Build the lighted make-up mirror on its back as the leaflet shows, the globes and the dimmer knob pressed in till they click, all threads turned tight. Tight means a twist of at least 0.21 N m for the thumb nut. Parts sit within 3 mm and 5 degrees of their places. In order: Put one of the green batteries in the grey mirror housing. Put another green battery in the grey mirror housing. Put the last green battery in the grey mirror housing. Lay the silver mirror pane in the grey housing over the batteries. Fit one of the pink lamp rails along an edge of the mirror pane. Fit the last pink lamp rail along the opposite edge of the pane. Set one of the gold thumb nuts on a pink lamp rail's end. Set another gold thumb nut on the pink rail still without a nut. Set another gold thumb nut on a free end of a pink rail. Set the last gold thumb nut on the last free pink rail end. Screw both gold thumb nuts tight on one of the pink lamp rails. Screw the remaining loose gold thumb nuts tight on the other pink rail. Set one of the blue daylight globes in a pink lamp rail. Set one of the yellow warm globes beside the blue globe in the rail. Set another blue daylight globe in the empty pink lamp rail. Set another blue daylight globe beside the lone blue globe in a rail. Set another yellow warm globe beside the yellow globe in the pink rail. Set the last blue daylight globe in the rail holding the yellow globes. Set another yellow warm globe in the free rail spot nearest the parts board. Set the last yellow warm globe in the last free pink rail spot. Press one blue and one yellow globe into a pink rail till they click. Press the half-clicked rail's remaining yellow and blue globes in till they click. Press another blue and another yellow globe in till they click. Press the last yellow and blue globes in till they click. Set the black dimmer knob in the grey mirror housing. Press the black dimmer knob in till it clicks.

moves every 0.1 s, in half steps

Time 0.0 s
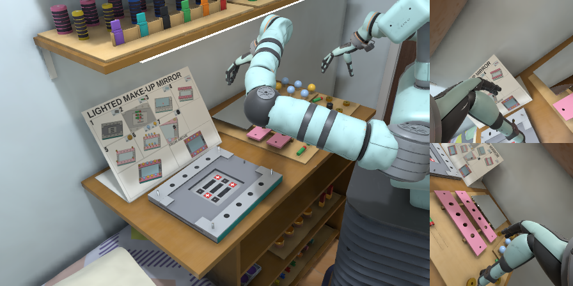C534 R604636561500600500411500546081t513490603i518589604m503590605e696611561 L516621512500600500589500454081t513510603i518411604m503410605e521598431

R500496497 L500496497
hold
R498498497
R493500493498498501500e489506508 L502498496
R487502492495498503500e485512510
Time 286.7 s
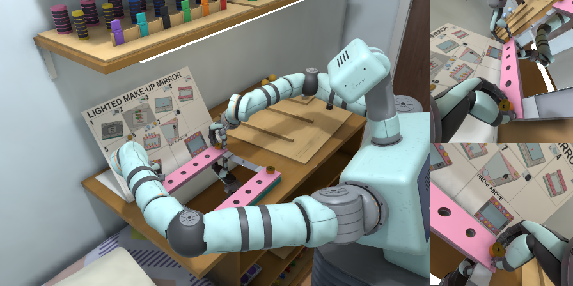C534 R493676510501600500430500572024t508520604i518558606m503555605e573630531 L445676456500600499494499400024t517480605i519443605m503444605e480635374

R504496499500442500500t502495500i500505500m500506500 L504496499502396502500t499504500i500495500m500495500
R504496501500464502500t504496500i500504500m500507500 L504494501504436501500t498504499i499495499e508472480
Rm500505500 Lt497503500i499496500m500497500
Lt497501500
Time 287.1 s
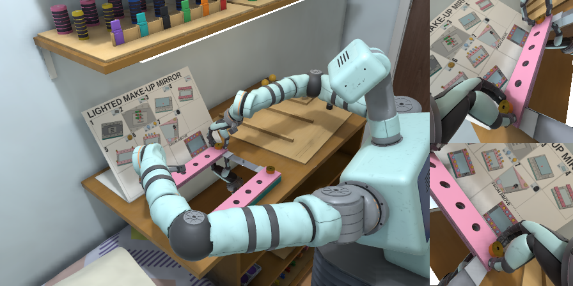C534 R493676510500600501416500554033t511516604i518562606m503562605e578634535 L446676457500600501532501405032t514484605i518438605m503439605e482629367

Rt502500501 L502496500500500500500i499500500
L504496499
hold
Rt500504500i500496500m500498501 Lt499496500i500502500m500503500
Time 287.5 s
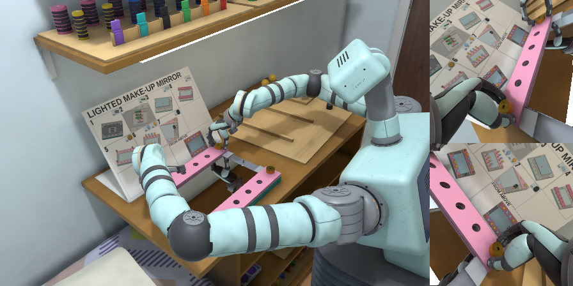C534 R493676510500600501416500555033t513516605i518562606m503562605e578634535 L446676457500600501532501405032t513484605i518439605m503439605e482629366

Rt500507500i500494500m500496501 Lt499494499i500504500m500505500
Ri500494500 Lt500494499
Rt500506500i500494500m500494500 Lt500494500i500504500m500505500
Rt500502499i500498499m500499499 Lt500501500i500504500m500504500
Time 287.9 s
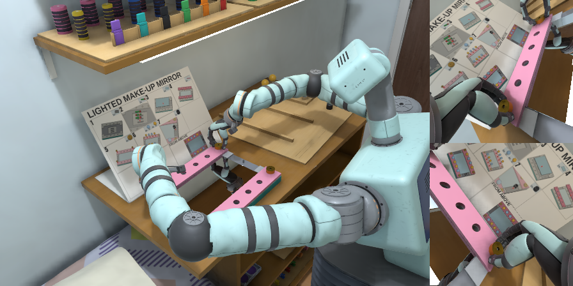C534 R493676510500600501416500555023t512521605i518557606m503557606e578634535 L446676456500600501532501405023t513479605i518443605m503444605e482629366

Rt501510497i500493498m500497499 Lt500501500i500504500m500501500
Rt502518494i499488496m500496498 Lt500495499i500502500m500501500
Rt502523492i499485495m500494498 Lt501485496i500505498m500503498
R502496500 Lt502478493i500510496m500506497
Ri499484495 Lt502477493i499512496m500507497
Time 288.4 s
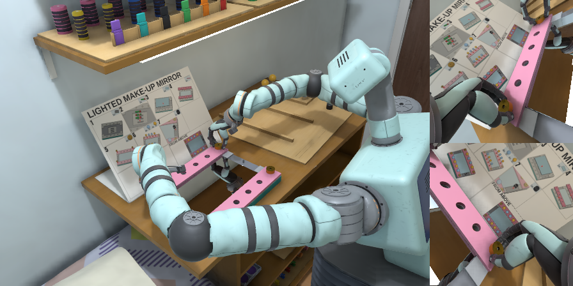C534 R493676510500600501416500555020t512523604i518557605m503555604e578634535 L446676456500600501532501405021t513478604i518444605m503445605e482629366

R502496502498504500500 L502496502500502500500
R502496500498520500500 L502496502500520500500m501507498
R502496500500540500500 L502496500500538500500
R502496500500548500500 L502496500500544500500
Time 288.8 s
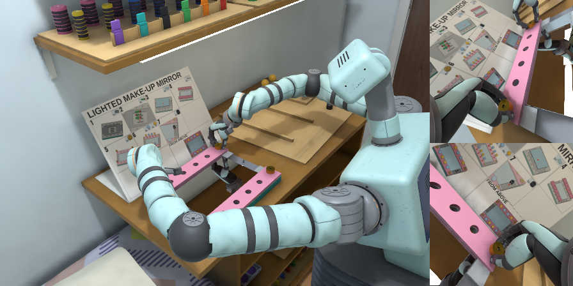C534 R493676509500600500426500567020t510523604i518556605m503555604e575632533 L446676456500600501518501402020t515477604i517444605m503445605e481630367

R502496502500550500500t506521493 L502496502500546500500
R502496502500550500500 L502496502500548500500t497480493i500513496
R504496501502546500500t510521493i499486495 L504496501500544502500
R504496501502528500500 L504496501500526502500t493480493
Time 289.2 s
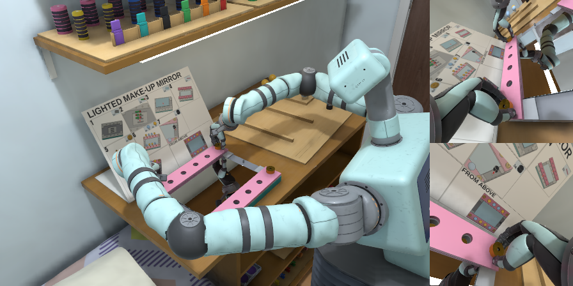C534 R493676510500600500455500589018t506524604i518555605m503554604e569628526 L445676456500600501484501401019t519477604i516444605m503446605e480634373

R502494500500510500500t513521493
Lt491480493
hold
R500496498t510516496i499489497 Lt494485495i500509497m501505498
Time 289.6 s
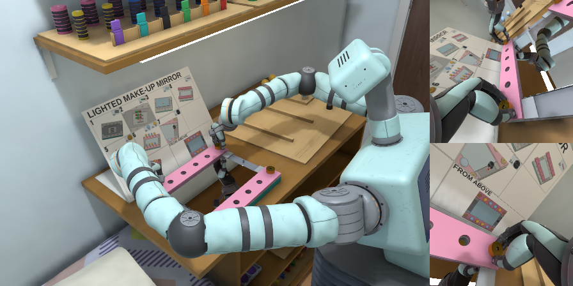C534 R493676510501600500459500591017t507524604i518555605m503553604e568627525 L446676456500600501480501402019t518477604i517445605m503446605e480635373

R500496498500496500500t503506499i500496499m500499500 L500496502500496500500t498495498i500503499m500502499
R500496498498488500500t500499500i500501500m500501500 L500496502500488500500t500501500i500499500m500499500
R499496496498460500500t500499500i500501500m500502500 L502496502498466500500t500501500i500498500
R501496496500432500500t501498500i500502500m500502500 L504496501498442500500t500501500i500498500m500498500
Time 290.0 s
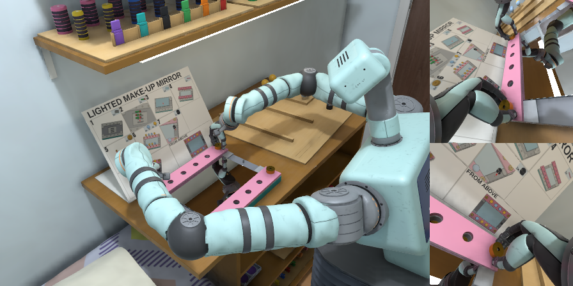C534 R493676510501600500447500585021t506522604i518557605m503554604e571629528 L446676457500600500493500400023t519479605i517443605m503445605e480634371

R502496498500418500500t501498500i500502500m500502500 L504496501500428500500t500501500i500497500m500497500
R502496500498418500500t502495500i500505500m500505500 L506496501502428500500t499504500i500496500m500494500e507466486
R504496499498448502500t504495500m500506500 L504496501502454500500t496504500
R504496501500482502500t505497501i500502500m500505501 Lt495503500
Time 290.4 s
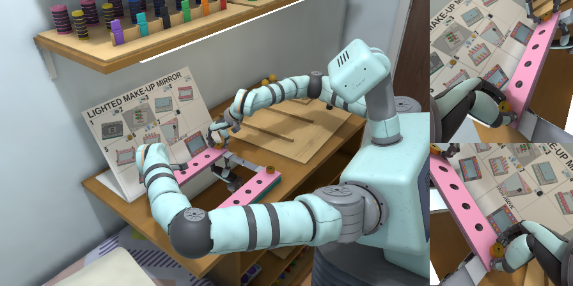C534 R493676509500600500411500545031t509517604i518562605m503560604e579636536 L446676457500600501540501408031t517483605i517439605m503439605e482627366

R502498500
Lt497500500
Rt502501500 L504496499
hold
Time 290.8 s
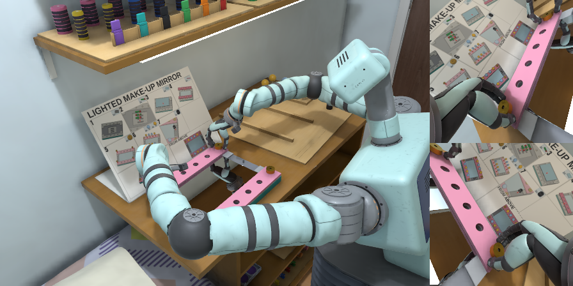C534 R493676509500600501410500545033t512516605i518561605m503562605e579636536 L446676457500600501540501408032t513483605i517439605m503438605e482627366

Rt501507500i499495500m500495500 Lt499494500i500504500m500505500
Rt500506500
Ri500495500m500495500 Lm500505500
Rt500501500i500495500m500495500 Lt500500499i500504501m500505500
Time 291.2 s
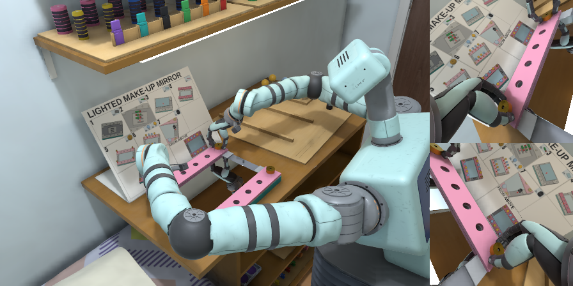C534 R493676509500600501411500545024t512521605i518557606m503557605e579636536 L446676457500600501540501408024t513480605i517443605m503443605e482627366

Rt501505498i500497499m500499499 Lt500501500
Rt501513497i500493498m501498499 Li500504500m501500500
Rt502520494i499489496m501496498 Lt501490498i500503498m500502499
Rt502521493i499488496 Lt502481495i500507497m500504498
Rt502521493i499487496m500494498 Lt502479494i500509497m500506498
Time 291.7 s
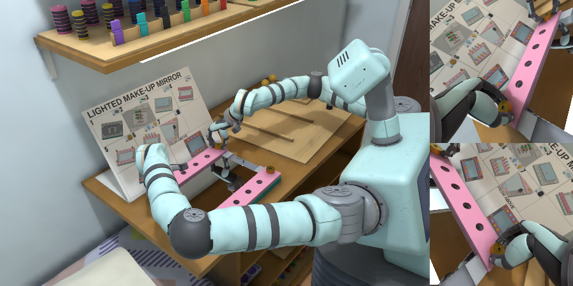C534 R493676509500600500410500545021t513523604i518556605m504556605e579636536 L446676457500600501539500408022t513479604i517445605m503444605e482627366

Lt501484496i500507498
R502496502500514500500t502521493i499486496m500493498 L502496502500514502500i500508498
R502496500500540500500m500494498 L504496499498540500500
R502498500500558500500 L503496497498558500500t501483495i499509498m501506498
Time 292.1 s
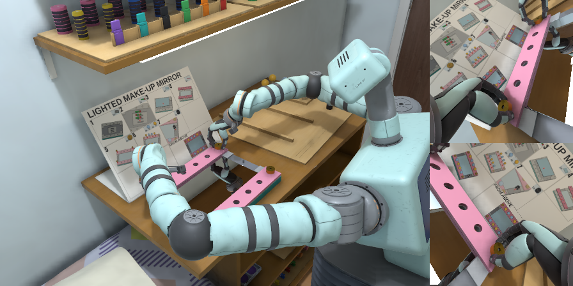C534 R493676509501600500418500557020t511523604i518556605m503556605e577635534 L446676456500600500526500403020t514477604i518445605m503444605e482629367

R502498500500562500500t505521493 L504496499500562500500t499486496i499508498
R504496501500548500500 L506496499502548500500t497486496i499510497
R504496499500524502500t510521493 L504496499502524500500t496484495i500511496m500507497
Lt496482494i500511496m500508497
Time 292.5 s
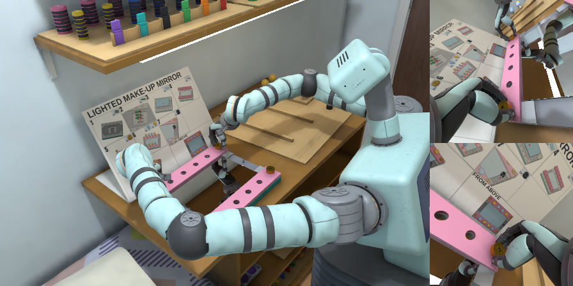C534 R493676509500600500441500581020t507523604i518556605m503556605e571631529 L446676456501600501492501400018t517476604i518446605m503444605e480633371

R504496499500500500500 Lt495481493
Rt512521493i499486495 Lm501508497
hold
hold
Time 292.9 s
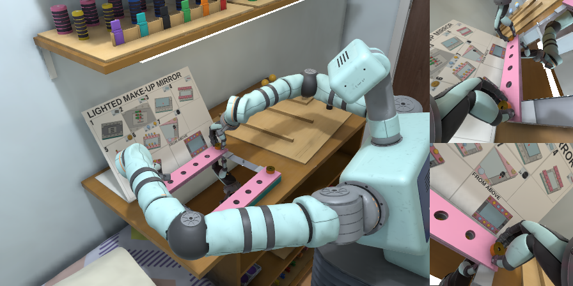C534 R493676509500600500441500581020t508524604i518556605m503556605e572631529 L446676456501600501492501400017t517476604i518447604m503444605e480633371

R502496500500498500500t510516495i499489496m500495498 L502496500498496502500t495486496i499507498m501507498
R502496498500490500500t503506499i500496499m500498499 L502496500498488502500t498495499i500502499m500502499
R502496498500474500500t500499500i500501500m500501500 L502496500500472500500t500501500i500499500m500499500
R502496498500460500500i500501500m500501500 L502496502500456500500t500501500i500499500m500499500
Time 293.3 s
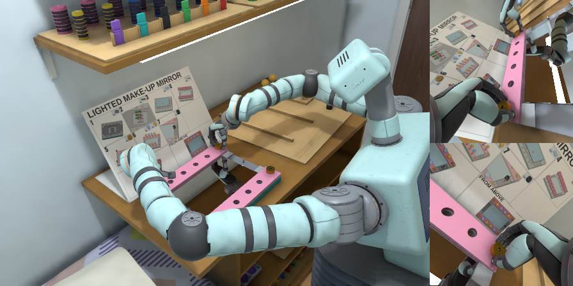C534 R493676509500600500430500571023t508522604i518557605m503557605e573632531 L447676456500600500508500400021t516477604i518445605m503443605e481631369

R503496495500450500500t500498500i500502500m500502500 L504496501500446500500t501501500i500498500m500498500
R503498497500448500500t500498500i500502500m500502500 L504496501500444500500t501501500i500498500m500498500
R502496500500468500500t501495500i500504500m500504500 L504496501500464500500t501503500i500496500m500496500
Rt503496500i500503500m501505500 Lm500497499
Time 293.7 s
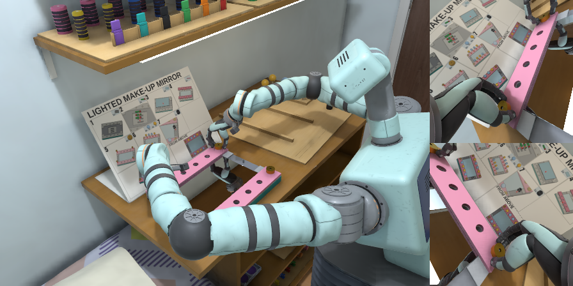C534 R493676508501600501412500548029t508519604i518561605m503560605e578636535 L447676457500600500539500408026t517479604i518442605m503440606e482627366

Rt504497500m501502500 L502496500t500503500i500498500
R504498499 Lt498502500i500499500m500499500
Rt502499500 Lt497502500i499498500m501500500
Rt502500500 L504496501500500502500t496502500
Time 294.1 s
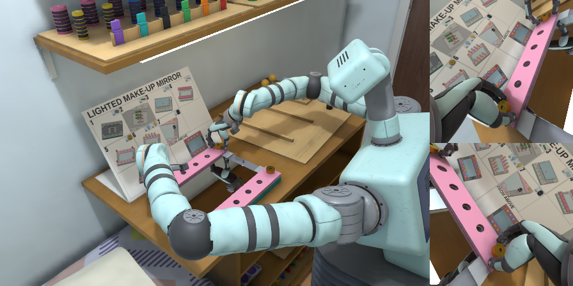C534 R493676508501600501412500548032t512517604i518562605m503562605e578636535 L447676457500600500538500408030t515482604i518440605m503438605e482627366

Rt501505500i500495500m500495500 Lt497495500i499503501m501505500
Rt501504500 Lt498495500i500503501
Rt500504500i500495500m500495500 Li500504500
Rt500503501i500495500m500501500 Lt500495500i500506500m500499500
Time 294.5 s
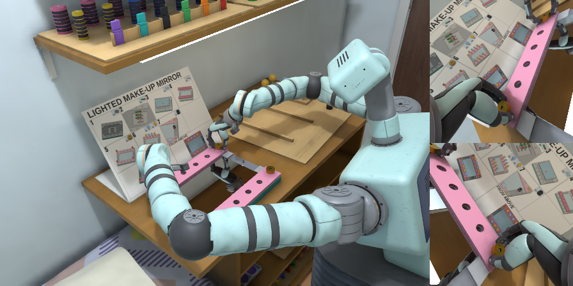C534 R493676508501600501412500548024t513521604i518557605m503559606e578636535 L447676457499600500538501408024t513479605i518443605m504441605e482627366

Rt500503501m500501500 Lt500493498i500505499m500502499
Rt500501501i499500500 Lt501485495i500509497m500505498
Rt501506498i499494498m500496499 Lm500506498
Rt501513496i499490497m500493498 L502496500t500487496
R502498502498512500500t501508497i500492498m500495499 L502496500500514500500i499508498m500507499
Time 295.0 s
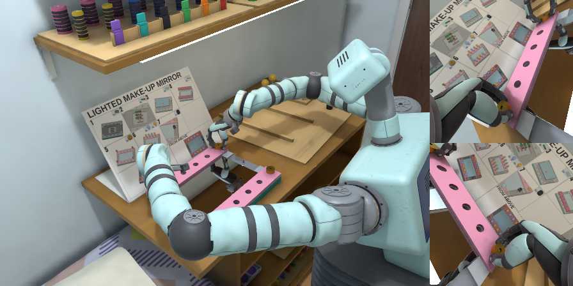C534 R493676508501600500413500550021t513523604i518556605m503558605e578636535 L447676457500600500537501407020t514476604i518446605m503442605e482627366

R502496502498538500500t501510497i500492498m500495499 L503496497500540500500t500486496m500507498
R502496502500556500500t501512496i499491497 L503496497500560500500t500484495i499510497
R502496502502560500500t501514496i499490497m500494498 L502496498500564500500t499482494i500512496m501508497
R505496503502548500500t501515495i499489496m500493497 L502494498500550500500
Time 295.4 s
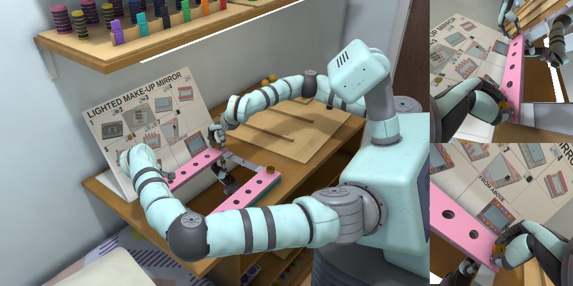C534 R492676508501600500438501579019t511524604i519554605m503559606e572632530 L447676456500600501496501400017t518474604i518446605m503443605e481632369

R505496505502524502500t503517495i499488496m501492497 L502494500500524500500t496483494
Rt504518494m501491497 Lt495484494m501508497
R507494505500502500500
Rm500491497 Lt494484494
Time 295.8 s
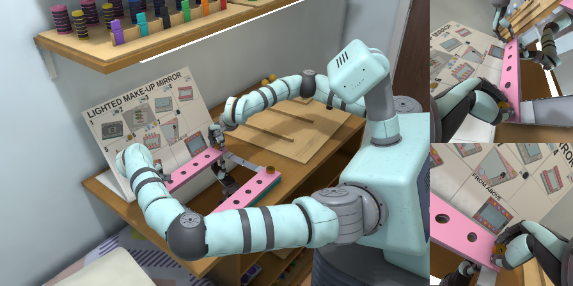C534 R492676508500600500443500582019t511525604i520553605m504559605e570631528 L447676456500600501490501400016t518473604i518448604m504443605e480633370

Rt505518494
R507496505 Lt496492498i499505499m500504499
Lt500501500i500499500m499500500
Li500499500m500499500
Lt500501500i500499500m500498500
L502496500t499502500i500498500m501498500
Lt499503500i500498500m500497500
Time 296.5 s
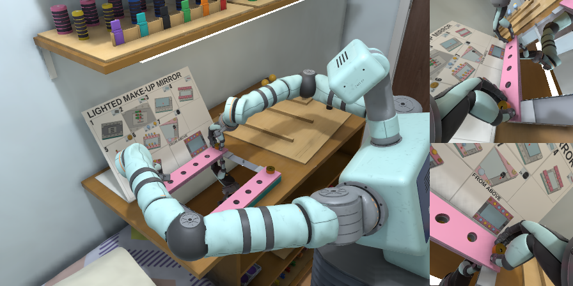C534 R492676508500600500443500582019t511525604i520553605m504559605e570631528 L447676456500600501490501400021t518476604i518445605m504440605e480633371

Lt497509500i500492500m500494500
Lt496508500i500490500m500496500
Rt506518494 Li500492500m500498500
Lt497503500i500497500
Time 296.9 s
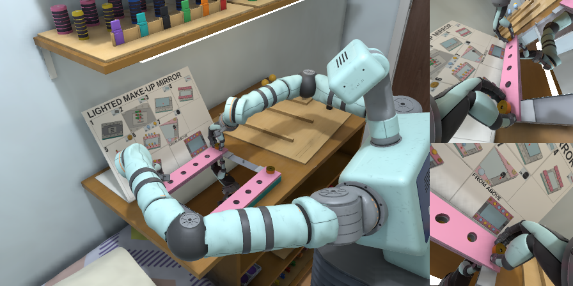C534 R492676508500600500443500582019t512525604i520553605m504559605e571631528 L447676456500600501490501400035t515484604i518436605m504436605e480633371

L504482501
L504460501
L520452487498494500500e506474488
L545460465498484500500e518464451
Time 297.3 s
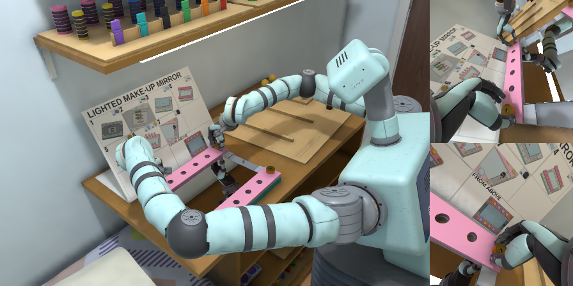C534 R492676508500600500443500582019t512524604i520553605m504558605e571631528 L449669454500600500494500400036t513485604i518436605m504436605e481629369

L569474443500474500500
L584488428500468500500
L593494421500466498500
L597496422500464498500
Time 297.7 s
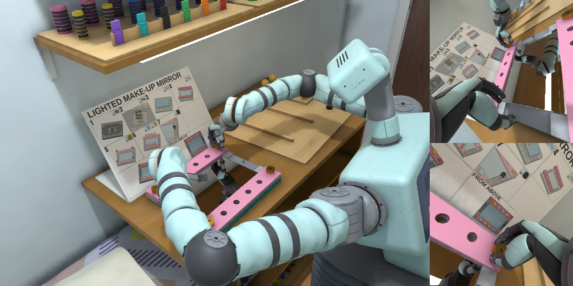C534 R492676508500600500443500582019t512525604i520553605m504558605e571631528 L464667440500600500515500401036t513485604i518436605m504436605e491621347

L594498425500464498500
L590498426500468498500
Rt506518494 L575500440500474498500
L551504462500482498500
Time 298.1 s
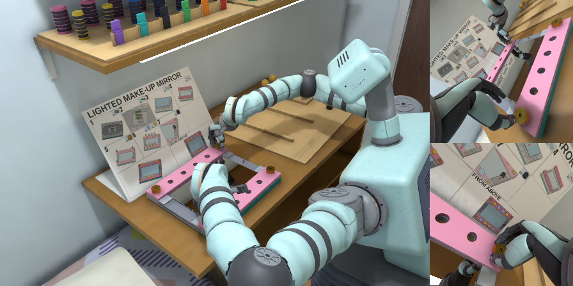C534 R492676508500600500443500582019t513525604i520553605m504559605e571631528 L483668423500600501540501409036t513485604i518436605m504436605e509613331

L528506479498490498500
L515502493
hold
Rt500514495m500490496 L504496499500500500500
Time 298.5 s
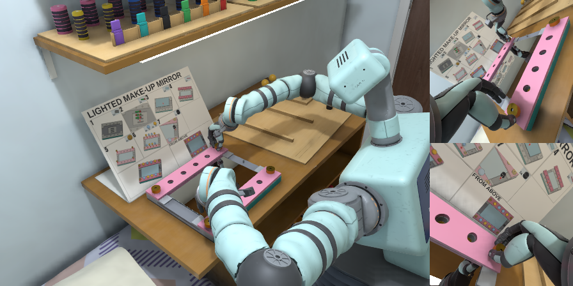C534 R492676508500600500443500582015t519528603i519552605m504558605e570631528 L485669421500600500543500410036t513485604i518436605m504436605e512611329

hold
Rt498513495i498489496
hold
Rt497513495
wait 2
Rt496513495i498490496 L507494503
hold
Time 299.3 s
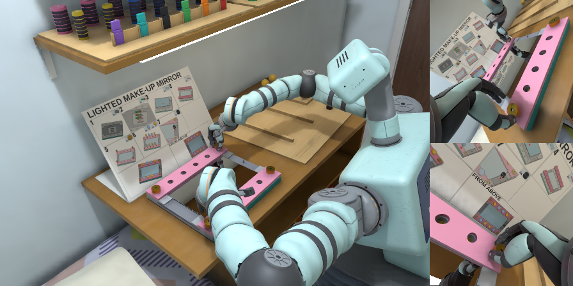C534 R492676508500600500443500582015t518528603i519552604m504558605e570631528 L485669421500600500543500410036t513485604i518436605m504436605e512611329

hold
hold
Rt496514495i499491497 L504496501
hold
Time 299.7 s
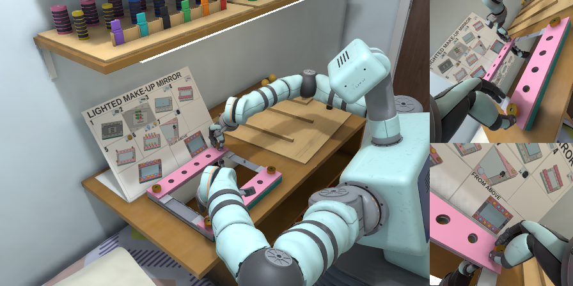C534 R492676508500600500444500583015t516527603i518551604m503557605e571631528 L486669421500600500543500410036t513485604i518436605m504436605e512611329

hold
hold
Rt496514495i499493498
hold
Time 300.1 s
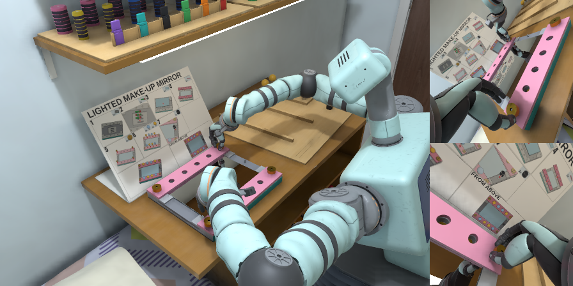C534 R493676508500600500444500583014t515527603i518550604m503557605e571631528 L486669421500600500543500410036t513485604i518436605m504436605e512611329

L502506502
Rt496515495 L502520500
L502526500
L502524500
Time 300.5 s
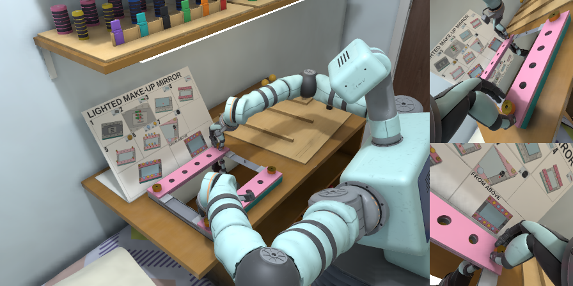C534 R493676508500600500444500583014t514527603i517549604m503557605e571631528 L486674421500600500543500410036t513485604i518436605m504436605e511612329

L504516501500498500500
L504504501
Rt496515494i500496498
L502496500
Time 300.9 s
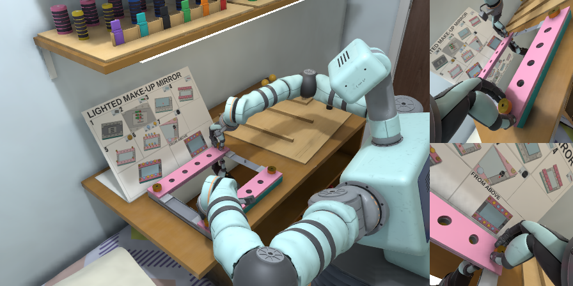C534 R493676508500600500444500583014t513527603i517549604m503557605e571631528 L486676421500600500544500410036t513485604i518436605m504436605e510612330

hold
hold
hold
hold
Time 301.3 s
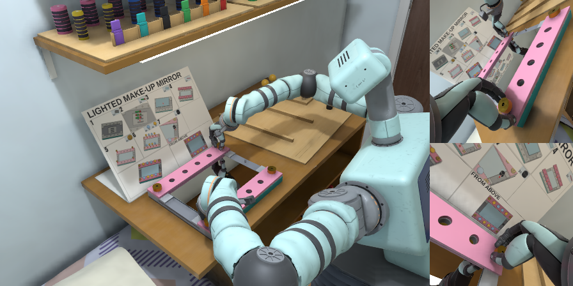C534 R493676508500600500444500583013t513527603i518548603m503557605e571631528 L486676421500600500544500410036t513485604i518436605m504436605e510612330

hold
L500498500
Ri500498499m501490496
hold
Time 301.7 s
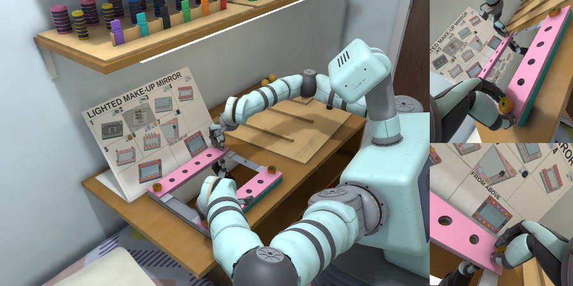C534 R493676509500600500444500583013t513527603i518548603m503558605e571631528 L485676421500600500544500410036t513485604i518436605m504436605e510612330

hold
hold
hold
hold
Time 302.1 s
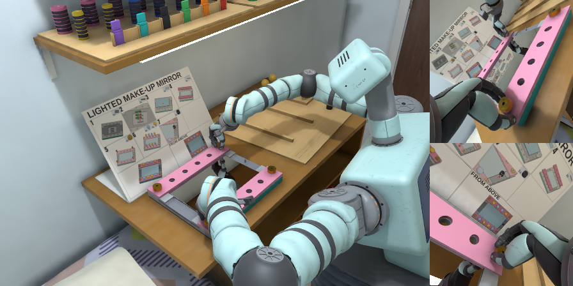C534 R493676509500600500444500583013t512527603i518548603m504558605e571631528 L485676421500600500544500410036t513485604i518436605m504436605e510612330

hold
Rt497516494i500496500m500487496
hold
hold
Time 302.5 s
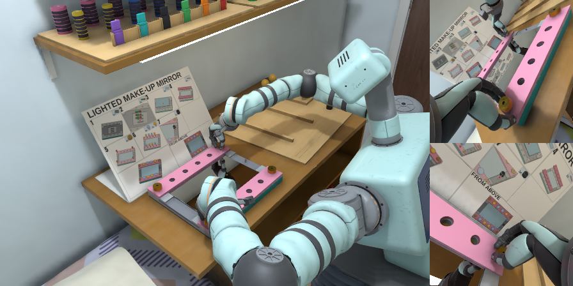C534 R492676508500600500444500583011t511528603i518545603m503557605e571631528 L485676421500600500544500410036t513485604i518436605m504436605e510612330

Rt499516494i499493497 L504496501
R504496501
Li499500501
Rt500517494i500499500m501486495 Li499501501
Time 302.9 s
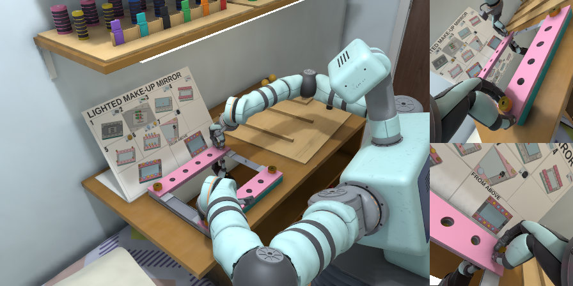C534 R492676508500600500444500583008t511528603i517540601m503557605e571631528 L485676421500600500544500410037t513485604i518435605m504436605e510612330

hold
Rt500515495i500502501 Li500501500
Rt499511497m500490497
Rt499507498i500503501m499492497 Li500502499m500501500
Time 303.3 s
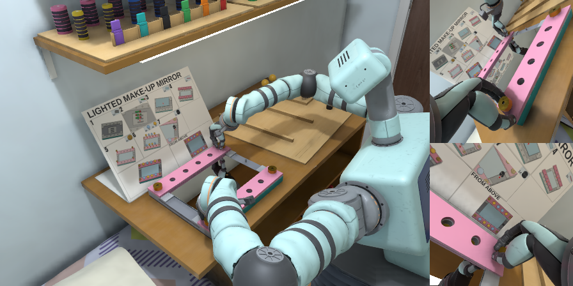C534 R493676508500600500444500583008t511528603i517541602m504556605e571631528 L485676421500600500544500410037t513485604i518435606m504436605e510612330

Rt500503499i500501500m500496499 L503496503t499498500i500504499
Rt500501500i500499500m501500500 L501496506500502500500t500492500i500507499m500503500
Rt500500499i500499500m501501500 L502496508t500486498i500510498m500504499
Rt500499500i500501500m500502500 L504496507500502502500t501485497i500510498m500504499
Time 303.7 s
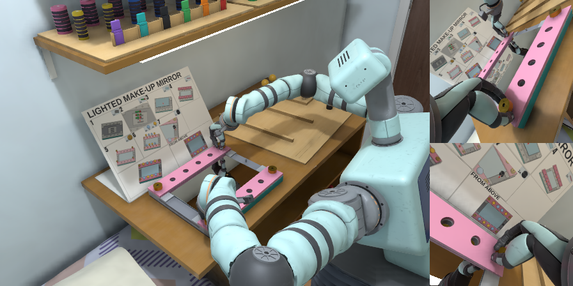C534 R493676509500600500444500583011t511526604i517541602m505558606e571631528 L485676422500600500543500410024t513477604i518441605m504439605e509613331

R507496503i500502500m500502500 L503496505500504502500t500505500i500498500m500499500
R514496507500498500500t500497500i500504500m500504500 Lt500508501i500496501
R517496511500482500500t501490500i500516502m499508499 L502496502500502500500t500508501i500495501
R518496514500458500500t501488500i501521503m499508499 L504496501498502500500t500504501
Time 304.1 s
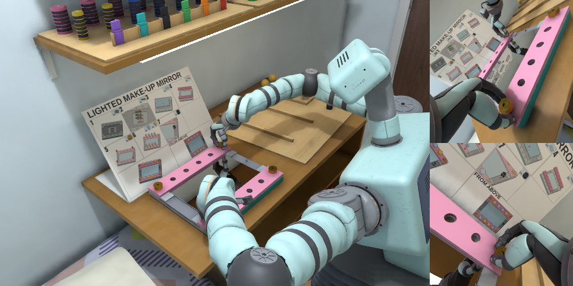C534 R494676509501600500435500576023t511521604i517549602m504563605e573631530 L485676422500600500541500409034t513484604i518438605m504438605e509613331

R518496514500454500500t501492501i501524504m499504500 L505494503498502500500t500501500i500499500
R510496508498462500500t501497501m499499500 L505494503t500499500i500501500
R502498500500468500500i500503500m500496500
R502498498500472500500i500496500
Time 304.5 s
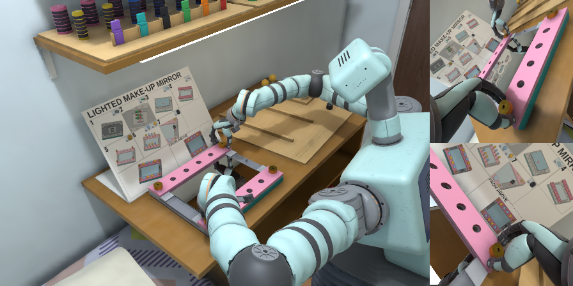C534 R496676511501600501416500554037t512516605i518567605m504564605e579635537 L485676423500600500540500409033t513484604i518438605m504438605e508613331

R502496498500480500500m500498500
hold
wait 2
Rt500501500i500499500m500499500 Lt500499500i500501500
Rt500505500i500495500m500495500 Lt500495500i500505500m500504500
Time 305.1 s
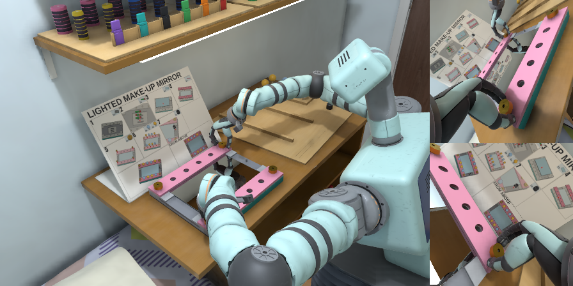C534 R496676511501600501413500549034t513516605i518562605m504563605e581636538 L485676423500600500540500409033t513484604i518438605m504438605e508613331

hold
Rt500506500i500495500m500495500 Li500505500m500504500
Rt500506500i500495500m500495500 Lt500496500i500501500m500504500
Rt500500499i500495500m500495500 Lt500496500m500504500
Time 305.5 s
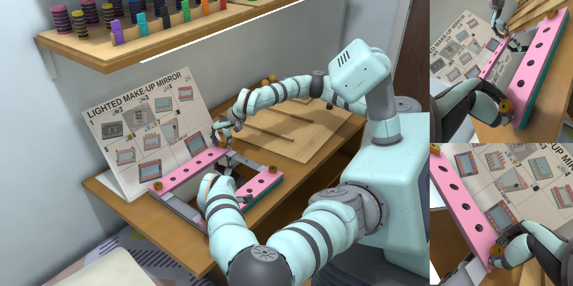C534 R496676511501600501413500549024t513520605i518557605m504557605e581636538 L485676423500600500540500409025t513479604i518442606m504442605e508613331

Rt500505498i500498499m500500499 Lm500505500
Rt501514496i499494498m500498499 Lt500495499i500506499m500501500
Rt502522493i499490496m500496497 Lt501487496i500512497m500503498
Rt502522493i499489496m500494498 Lt501486496i499512497m500504498
R502496502t502522493i499488496 Lt501485496i499512497m500506498
